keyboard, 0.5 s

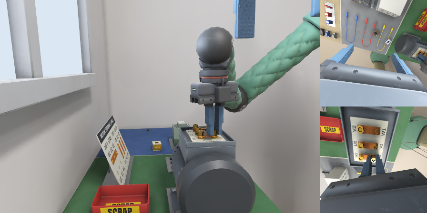R 133 161 582, 0 100 0, 93 -1 36, 12. L 104 -42 220, 0 100 0, -11 0 99, 110. Base. Camera 389, 0 16 99, 100 3 0

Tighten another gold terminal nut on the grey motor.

R> a1 q22 z15
